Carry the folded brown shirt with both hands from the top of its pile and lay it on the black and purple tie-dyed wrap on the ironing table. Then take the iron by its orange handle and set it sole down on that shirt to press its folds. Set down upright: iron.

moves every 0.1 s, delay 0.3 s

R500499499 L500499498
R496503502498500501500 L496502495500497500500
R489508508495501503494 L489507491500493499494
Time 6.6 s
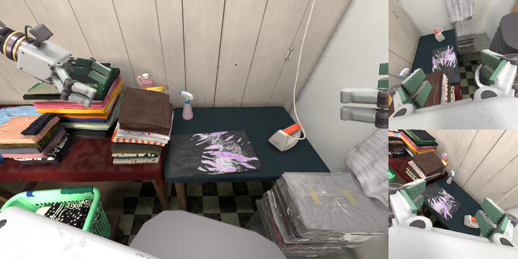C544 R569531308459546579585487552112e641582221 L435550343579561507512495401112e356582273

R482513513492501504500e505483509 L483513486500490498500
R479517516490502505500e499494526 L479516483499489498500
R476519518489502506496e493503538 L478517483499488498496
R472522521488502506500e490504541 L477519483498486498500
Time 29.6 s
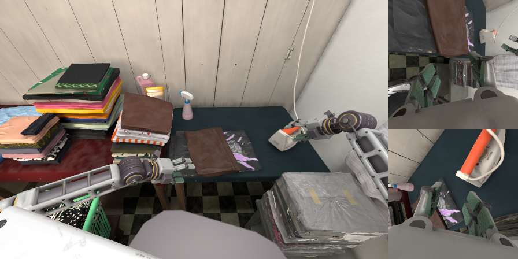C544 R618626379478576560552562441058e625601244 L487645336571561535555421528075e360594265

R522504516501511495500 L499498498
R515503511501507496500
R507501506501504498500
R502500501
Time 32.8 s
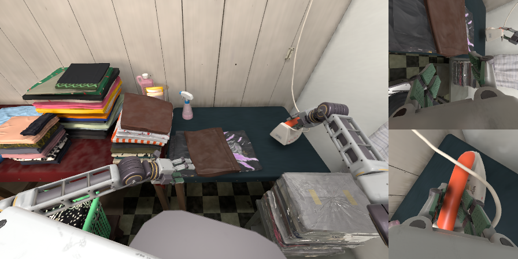C544 R633634405503577563542557429036e612594269 L487645335571561535555421528075e360594264

L500498499
hold
hold
hold
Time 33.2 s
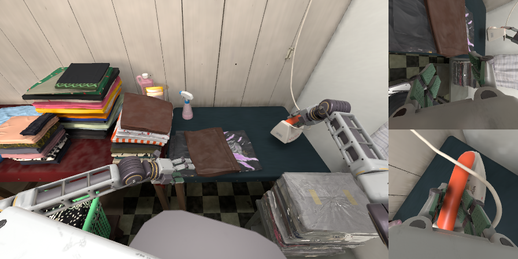C544 R633632405502577564542557429036e612594268 L487645335571561535555421528075e359594264

R499495498
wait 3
R487495495501498500500
R474494492501495500500
R461494490501493500500
R454494488501491500500
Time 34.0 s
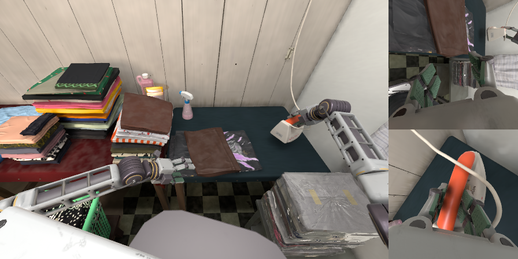C544 R633631405502577564542557429036e612594268 L487645335571561535555421528075e360594264

R448494487501490500500
R448494487501490500500
R447494487500490500500
R448494487500490500500
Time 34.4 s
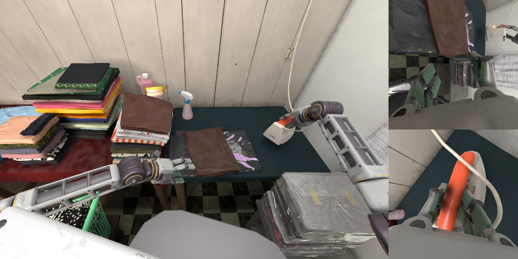C544 R615631401495577564550557435036e613600263 L487645335571561535555421528075e360594264

R447494487501489501500
R447493487501489501500
R447494487501490500500
R448494487501490500500
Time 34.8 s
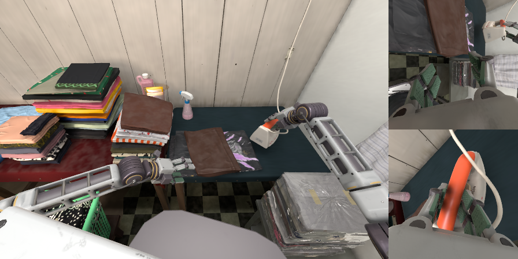C544 R596630397488577563558557441036e612602261 L487645335571561535555421528075e360594264

R448494487500490501500
R449493487500490501500
R448494487501490500500
R448494487501490500500
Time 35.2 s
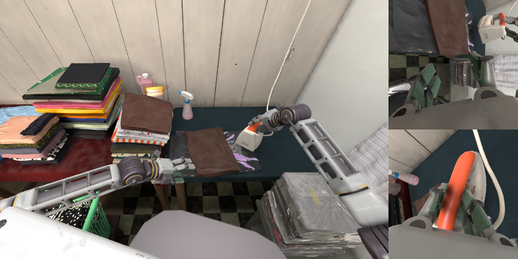C544 R573629392478577560566557452036e609606260 L487645335571561535555421528075e360594264

R449494487500489500500
R449493487500489501500e481505510
R449495486501490501500
R450497486501491501500
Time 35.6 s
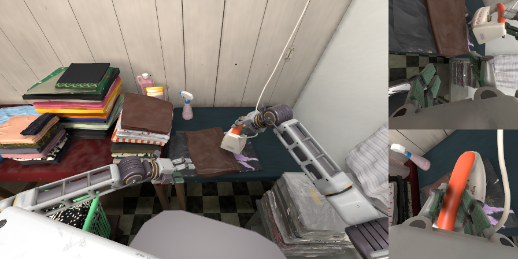C544 R551628387470577556573557461036e605608263 L487645335571561535555421528075e360594264

R455505487501492500500
R462512489500493501500
R477518492500496501500
R491519495
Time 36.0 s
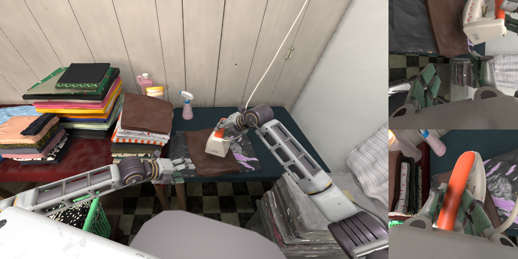C544 R529628382461577551577557473036e597610267 L487645335571561535555421528075e360594264

R498516497
R500510498
R500507498
R501507497
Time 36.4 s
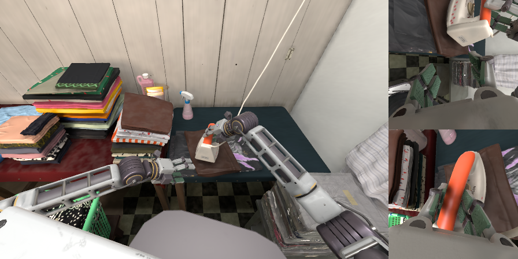C544 R517637380458577548579557478036e592613266 L487645335571561535555421528075e360594264

R501504497
hold
R501500498
hold
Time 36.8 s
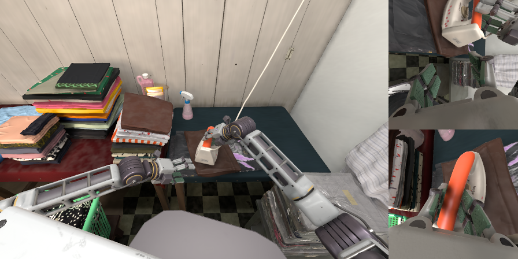C544 R517641380458576548579558478036e592614266 L487645335571561535555421528075e360594264

hold
hold
hold
hold
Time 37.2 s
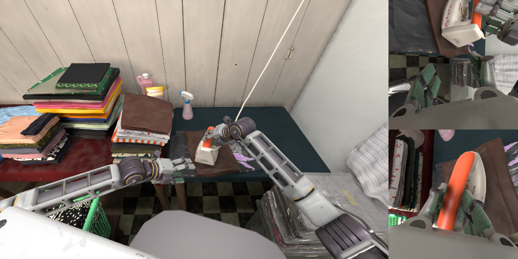C544 R517641380457576549579558478036e592614266 L487645335571561535555421528075e360594264

hold
hold
R500500499500500500521
R499498499
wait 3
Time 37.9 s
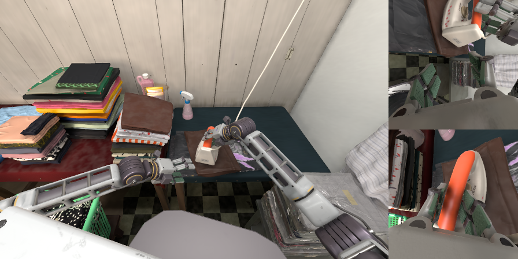C544 R517641380457576548579558478046e592614266 L487645335571561535555421528075e360594264

R501497497
R505490493
R509482488
R513477485
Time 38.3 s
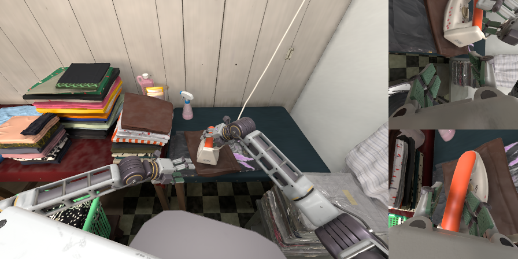C544 R517641380457576549579558478057e592614266 L487645335571561535555421528075e360594264

R514476485
R513474486
R512473486
R513469487
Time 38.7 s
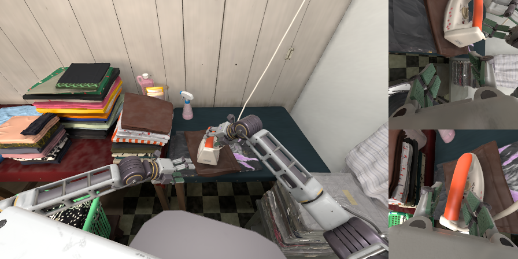C544 R521634375457576549579558478057e596613264 L487645335571561535555421528075e360594265

R512467487
R510471488
R508479491
R505488495
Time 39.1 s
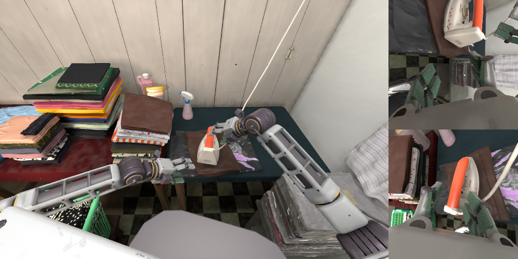C544 R526620369457576549579558478057e603610261 L487645335571561535555421528075e360594265

hold
hold
hold
hold
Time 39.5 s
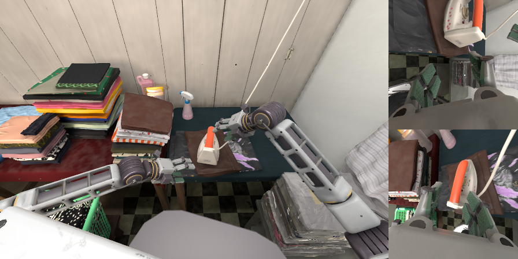C544 R528615367457576549579558478057e605609261 L487645335571561535555421528075e360594265

hold
R501499499
hold
hold
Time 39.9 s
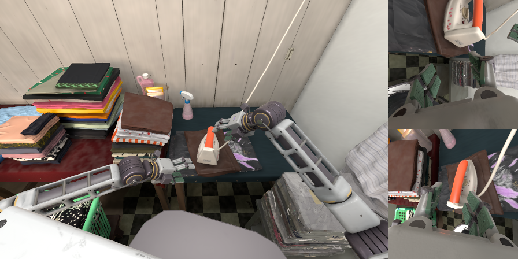C544 R528615367457576548579558478057e605609261 L487645335571561535555421528075e360594265

hold
hold
hold
hold
